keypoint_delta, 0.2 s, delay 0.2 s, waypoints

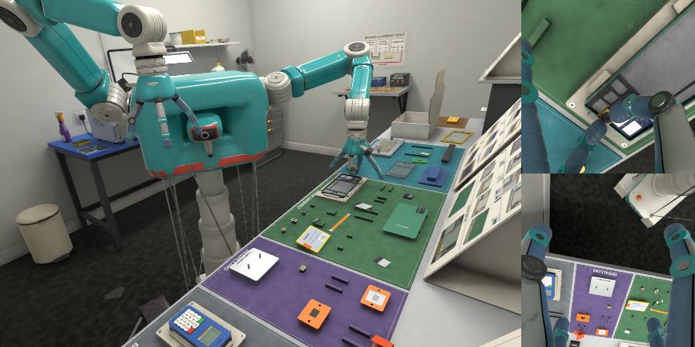R -220 160 638, 0 100 0, 94 0 34, 126, tips 0 -73 123, 72 0 123, 0 72 123, -72 0 123. L 286 414 931, 1 100 0, -60 0 -80, 9, tips 0 11 111, 87 0 116, 0 -11 112, -86 0 116. Base. Camera 447, -3 39 92, 100 7 0

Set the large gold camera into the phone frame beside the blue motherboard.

R500500499 L507503505505500508494500494t500498498i500500500m500505497r499500500 B500500500
